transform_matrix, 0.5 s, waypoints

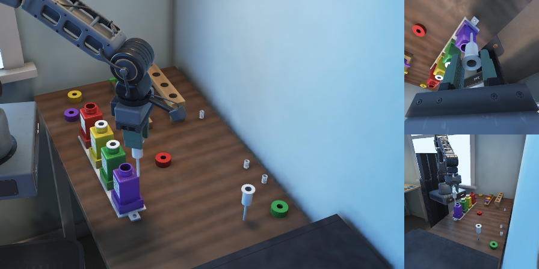R 419 -187 1005, 1 -1 -100, -43 -90 0, 30. Base. Camera 338 -1093 1728, 19 76 -62, 98 -21 5
matrix: 0.904 -0.428 0.011 0.419 -0.427 -0.904 -0.008 -0.187 0.014 0.003 -1.000 1.005; gripper: 0.030
base: 0.000 0.000 0.000

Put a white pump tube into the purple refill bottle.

matrix: 0.904 -0.428 0.007 0.393 -0.428 -0.904 -0.003 -0.145 0.008 0.000 -1.000 0.983; gripper: 0.026
